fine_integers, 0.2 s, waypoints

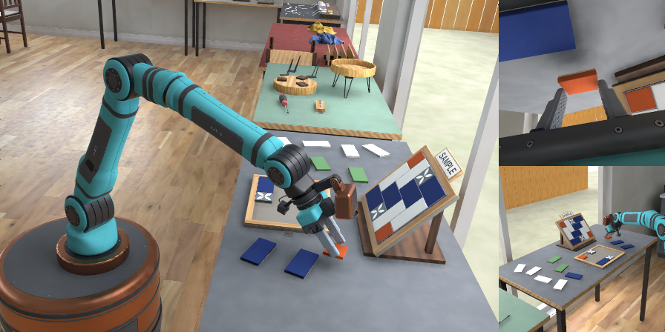R 862 -487 54, 59 -21 -78, 33 94 0, 48. Camera 684 -1448 710, -4 90 -44, 100 7 6
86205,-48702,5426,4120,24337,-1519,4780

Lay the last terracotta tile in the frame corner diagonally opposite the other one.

81541,-44404,7228,3106,24472,-1130,3880
